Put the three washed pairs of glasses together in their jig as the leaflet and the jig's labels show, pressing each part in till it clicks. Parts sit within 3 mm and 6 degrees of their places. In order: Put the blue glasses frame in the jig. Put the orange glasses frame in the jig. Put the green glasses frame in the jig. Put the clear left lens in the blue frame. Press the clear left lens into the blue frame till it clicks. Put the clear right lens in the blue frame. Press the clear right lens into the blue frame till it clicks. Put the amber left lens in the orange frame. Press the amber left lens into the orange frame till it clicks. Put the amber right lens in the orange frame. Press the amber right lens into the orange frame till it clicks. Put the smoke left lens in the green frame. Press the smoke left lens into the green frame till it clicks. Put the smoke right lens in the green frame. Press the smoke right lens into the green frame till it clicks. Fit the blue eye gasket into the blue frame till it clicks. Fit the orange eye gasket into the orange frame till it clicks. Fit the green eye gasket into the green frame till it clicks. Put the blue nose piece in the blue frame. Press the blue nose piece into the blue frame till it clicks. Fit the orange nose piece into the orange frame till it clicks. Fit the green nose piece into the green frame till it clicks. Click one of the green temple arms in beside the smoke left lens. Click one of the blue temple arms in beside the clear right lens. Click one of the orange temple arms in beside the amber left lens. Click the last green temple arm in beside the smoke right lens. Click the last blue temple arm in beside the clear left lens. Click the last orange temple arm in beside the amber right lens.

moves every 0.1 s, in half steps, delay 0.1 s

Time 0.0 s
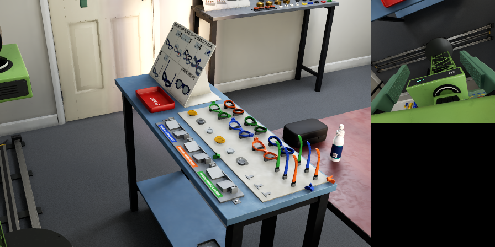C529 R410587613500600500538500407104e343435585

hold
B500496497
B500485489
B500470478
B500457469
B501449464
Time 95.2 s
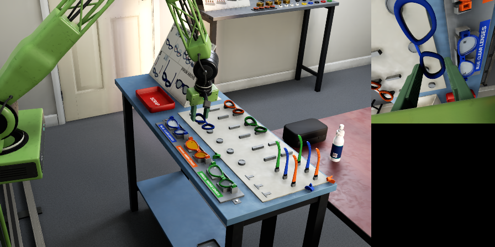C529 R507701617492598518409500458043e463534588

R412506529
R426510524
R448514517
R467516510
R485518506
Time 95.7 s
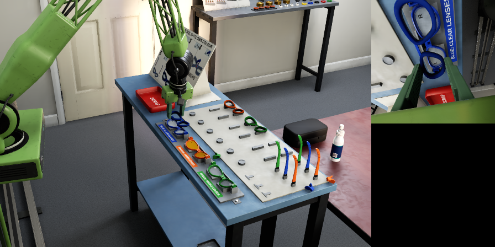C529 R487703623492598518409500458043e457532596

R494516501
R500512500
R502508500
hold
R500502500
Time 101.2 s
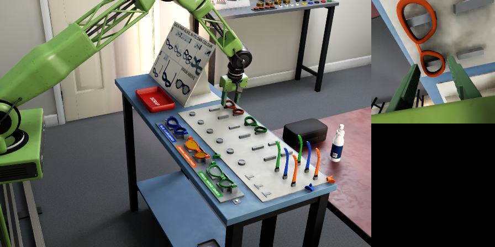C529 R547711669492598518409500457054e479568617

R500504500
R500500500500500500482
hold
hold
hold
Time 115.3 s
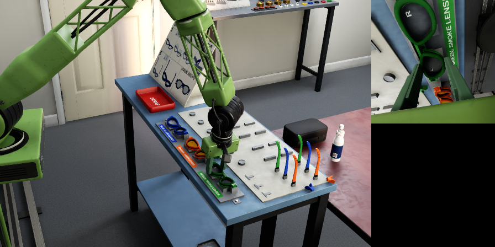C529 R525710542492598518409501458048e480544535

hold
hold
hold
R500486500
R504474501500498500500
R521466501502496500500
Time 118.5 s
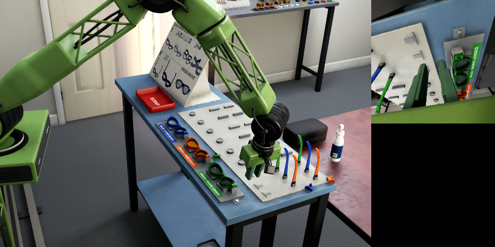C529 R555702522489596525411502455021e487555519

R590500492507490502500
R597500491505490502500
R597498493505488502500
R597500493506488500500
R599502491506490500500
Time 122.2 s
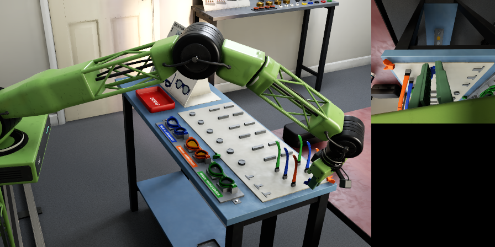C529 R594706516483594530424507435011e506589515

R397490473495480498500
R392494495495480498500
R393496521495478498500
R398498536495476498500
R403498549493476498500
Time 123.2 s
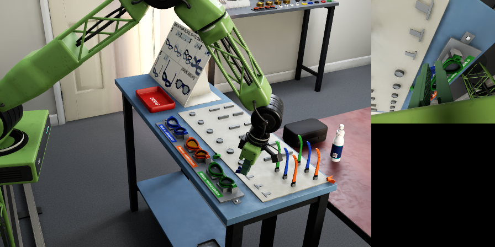C529 R544703530481597514457505410011e486552527

R419498571496472495500
R419496571496472495500
R422496572498472494500
R423496576498472494500
R425498577498472494500
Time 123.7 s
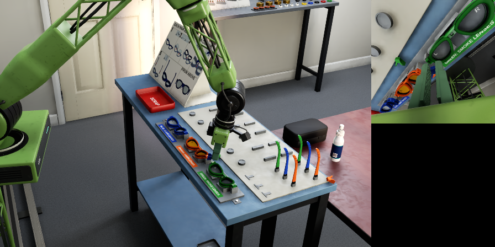C529 R520703552485599506485503401011e475538547

R428496578497474492500
R431496581497474492500
R432496585498474494500
R438498590500474494500
R446498593500476494500
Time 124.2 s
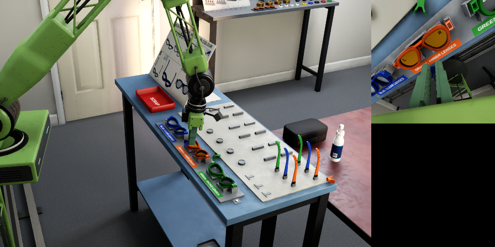C529 R501702574491600500510501401011e466531566

R456498598501476496500
R466498601501478496500
R480498605502480495500
R489502608502480495500
R496508597501480496500
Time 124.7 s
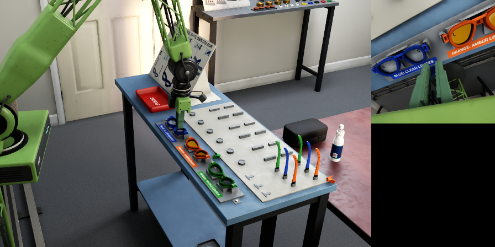C529 R493701599496600499528501404011e459529583

R497514582501482496500
R498518556502486495500
R501522532502488495500
R500520513501492497500
R499518504
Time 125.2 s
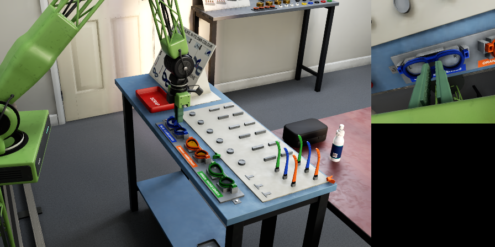C529 R493706615500600500542500409011e457533598

R500514500
R500508500
hold
hold
hold
R502502499
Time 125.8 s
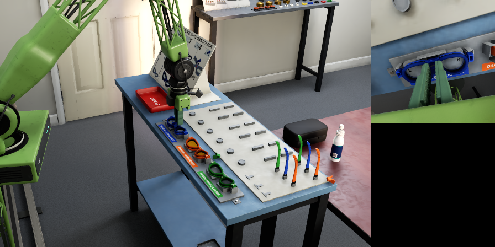C529 R493708616500600500542500409011e459536599

R503504501
R503506501
R501508502
R500512500
R500512500
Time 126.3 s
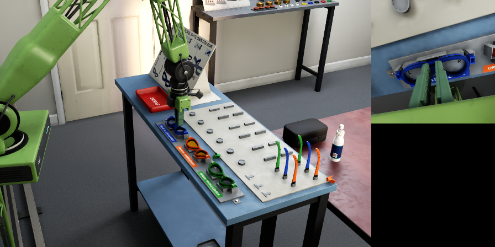C529 R493710616500600500542500409011e461537600

hold
hold
R500500500502500499515
R500500500500500500509
hold
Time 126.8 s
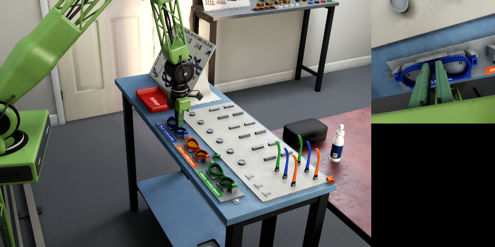C529 R493711616500600500542500409018e461537600

R500504500
hold
R500502500
R500498500
hold
R500498500
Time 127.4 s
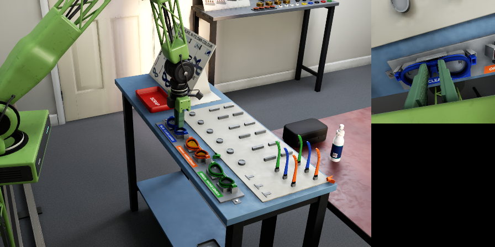C529 R493710616500600500542500409020e461537600

hold
hold
R500500500500500500480
hold
hold
hold
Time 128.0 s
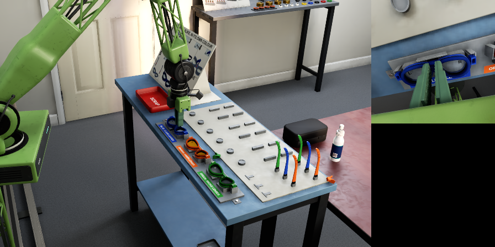C529 R493710616500600500542500409000e461537600

hold
R500504500
R500506500
R500508500
R500506500
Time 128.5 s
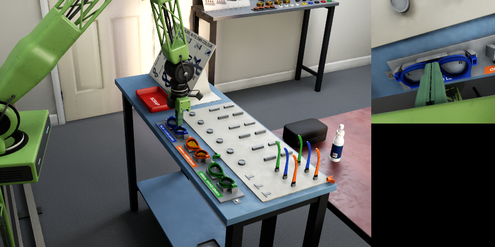C529 R493711616500600500542500409000e461538600

R500504500
hold
hold
R501486497499504498500
R507468495499512498500
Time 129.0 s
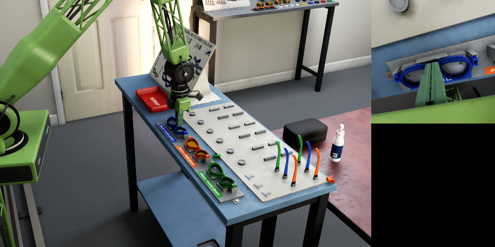C529 R493711616500600499541499409000e461537600

R520452484499522498500
R541448471499532498521
R561450455497540499500
R574456446497546497500
R584464443497550497500
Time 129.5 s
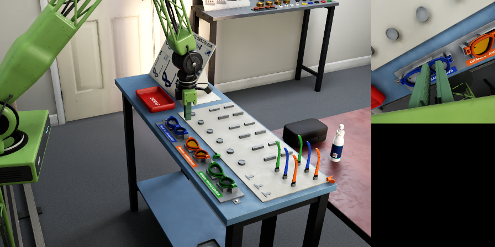C529 R506698607502600498511497401021e458530589

R585468440497552497500
R584474438495556498500
R584478438496558499500
R584480438496560499500
R586480438493564498500
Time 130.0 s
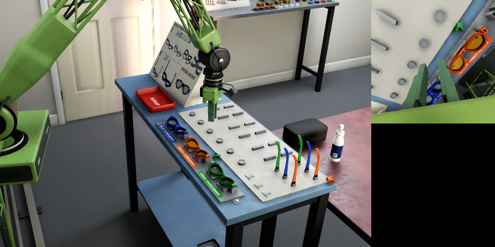C529 R527691592501600494464494407021e463532579

R584480438493566498500
R584484438494566500500
R584486438494568502500
R584486438494570502500
R584486438494570502500
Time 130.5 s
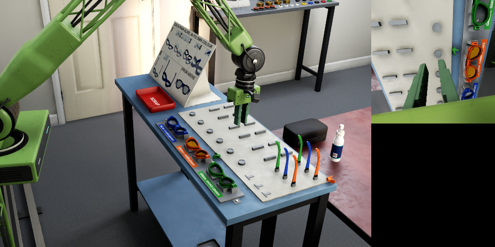C529 R552686574493599489412489453021e476541566

R583488441495570504500
R583488441495570504500
R583488441495568504500
R583488441498568505500
R584490443499568504500
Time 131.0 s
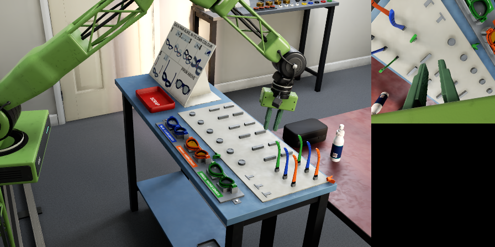C529 R575682557482598493403484517021e490556554

R584490443499566504500
R584490445499564504500
R588492443499562504500
R587494446501560504500
R583494447501554504500
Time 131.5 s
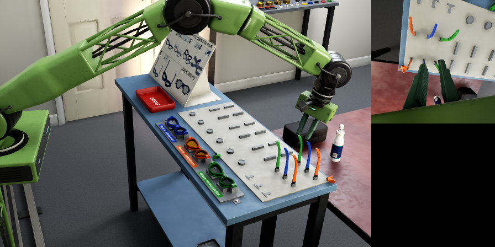C529 R598679542477597506431479569021e504578540

R579498449501548504500
R569510456501542504500
R559522464503536501500
R555530470503532501500
R539556484503534501500
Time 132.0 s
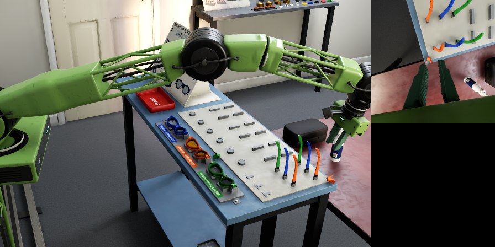C529 R615681531478596515460477589021e513602531

R521588499503536501500
R502590512503530501500
R495582517502520499500
R491562516500510500500
R491540512
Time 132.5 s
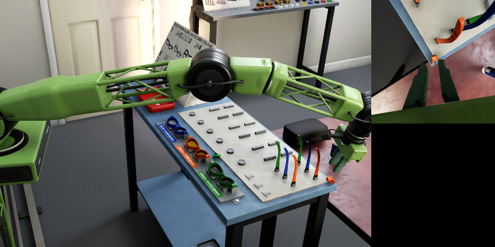C529 R617702533481596522485475596021e517616529

R496530508
R497518503
R496512501
R499510503
hold
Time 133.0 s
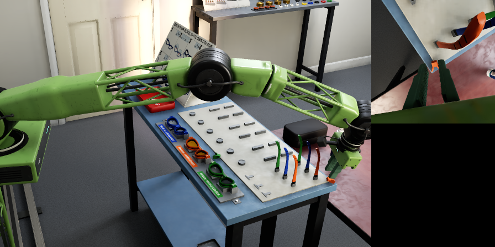C529 R616708534481596522485475596021e517616529

hold
hold
R497516503504500499500
R496532508506500498500
R496530508
R498520505502500499500
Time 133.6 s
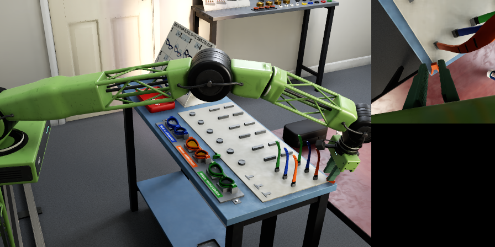C529 R616712535482595524485473595021e517617529

R497510503
hold
R500500500
R500498500500500500486
R500500500
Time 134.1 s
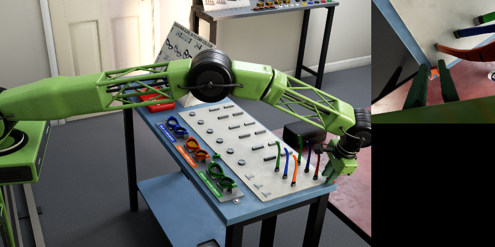C529 R615714535482595525485472595021e517617529

hold
hold
hold
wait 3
R500484500500498500500
R501468504500494500500
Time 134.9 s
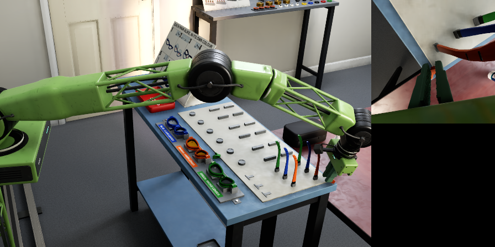C529 R615714536482595525484472595011e517617529

R499460526499480498500
R500464553497466499500
R499474581497456497500
R493488594497448497500
R476494595496442495500
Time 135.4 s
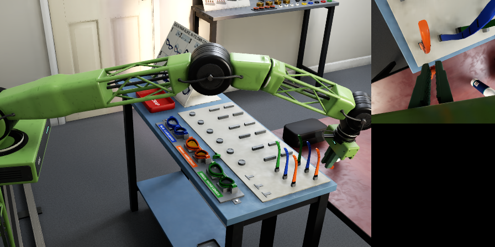C529 R615705549478596518458474587011e517614542

R457496587496438495500
R435494574498434494500
R423496563498430494500
R416494555499428492500
R415494547500428494500
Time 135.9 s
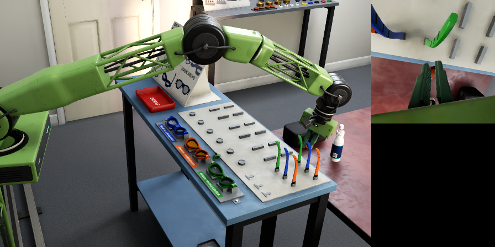C529 R600705569478597501414480546011e508590560

R415494541500428494500
R416494538502428495500
R415492534504428494500
R416496532504428494500
R415496530503428497500
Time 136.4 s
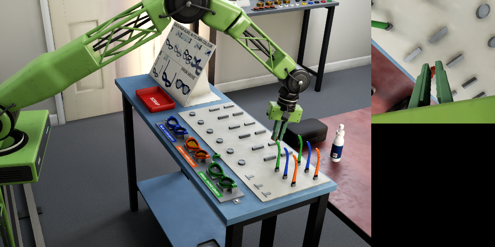C529 R576703580488599491403486480011e494566570

R414496528504428499500
R413494524506428498500
R410494521508428497500
R406494516506428500500
R403496509506428500500
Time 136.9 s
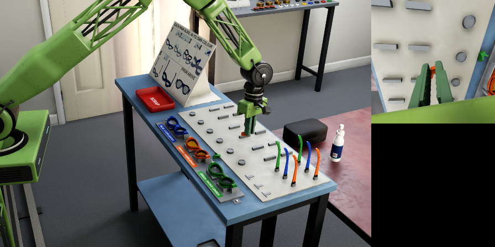C529 R552702587498600491438492422011e481549575

R399496497507430502500
R399496485507430502500
R402498469505432502500
R408502454504436505500
R420506454504442505500
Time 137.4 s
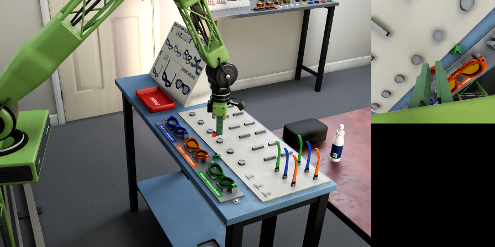C529 R526701583502600496498496400011e470536571

R435514461504448505500
R455518475503452503500
R476522485503460503500
R489522493501478502500
R497518497
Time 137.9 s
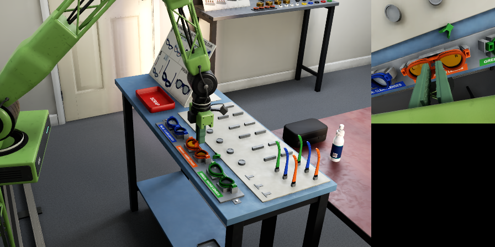C529 R512706575499600500541500409011e470536567

R500512500500498500500
R500508500
R500504500
hold
hold
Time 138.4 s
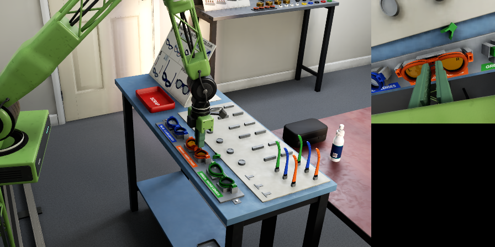C529 R512708575499600500543500409011e472537567

R501502502
R503504503498502501500
R503508503
R503510501
R500510500
R500510500
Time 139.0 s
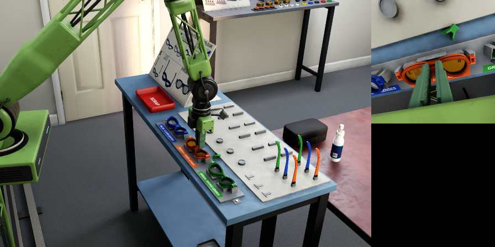C529 R513710575499600499542499409011e473539568

hold
hold
hold
R500502500500500500514
R500500500500500500509
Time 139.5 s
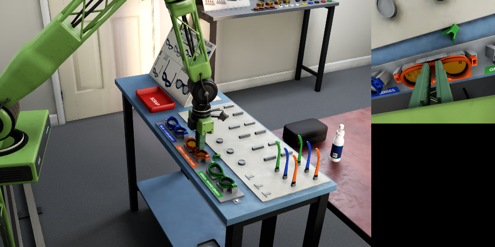C529 R513711575499600499542499409011e474539568

hold
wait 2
R500502500
R500498500
hold
hold
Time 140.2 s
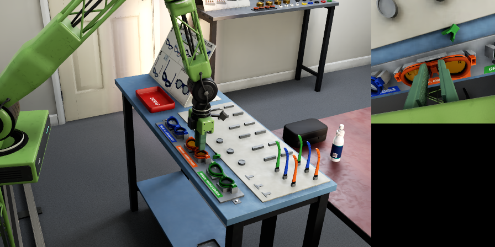C529 R513710575499600499542499409020e473539568

hold
R500500500500500500480
hold
hold
hold
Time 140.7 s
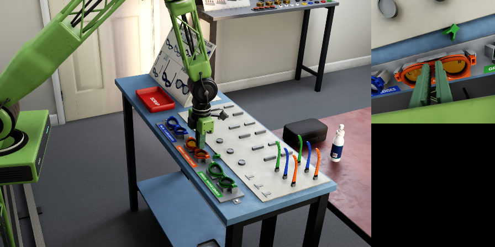C529 R513710575499600499542499409000e473539568

hold
hold
hold
R499504498
R497508499
R498508501
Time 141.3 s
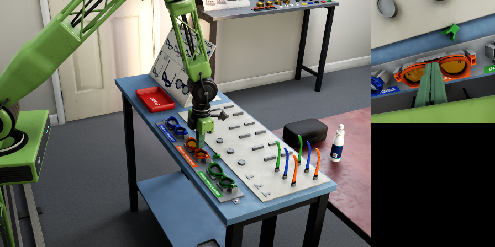C529 R513711575499600499542500409000e474539568

R500506500
R500504500
hold
hold
R502486499500508500500
R508468497502520499500
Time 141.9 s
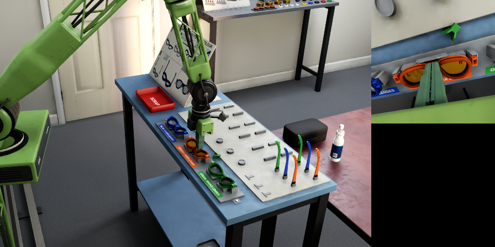C529 R512712575499600499541500409000e473539568

R530460489504540499500
R555468481504560499521
R567488479505572496500
R565502479504574494500
R553514481502568495500
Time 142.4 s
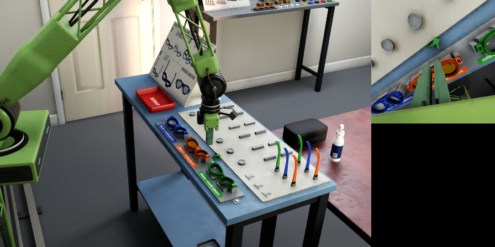C529 R524704571502600502493502400020e473538562

R534520488502558495500
R517518494501534496500
R506516498501512497500
R500514500
R498508501
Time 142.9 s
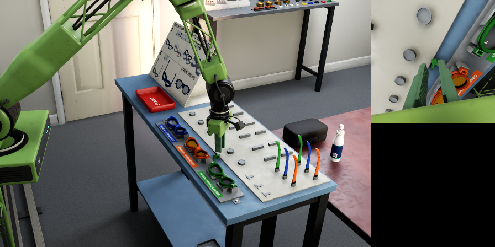C529 R531709569505600503459504409021e477541561

hold
R500502500
hold
hold
R502514499
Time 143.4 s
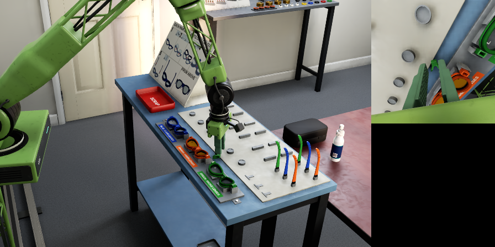C529 R531710569506600503459505409021e478542561

R503528497501502497500
R503528497
R502516499
R501508502
hold
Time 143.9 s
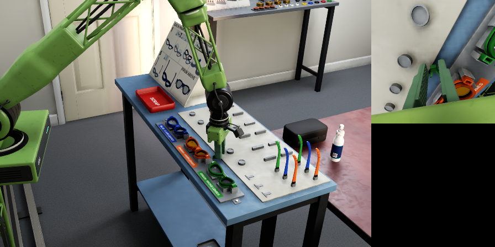C529 R531715569507600503458506409021e481546561

hold
R500500500500500500486
hold
hold
hold
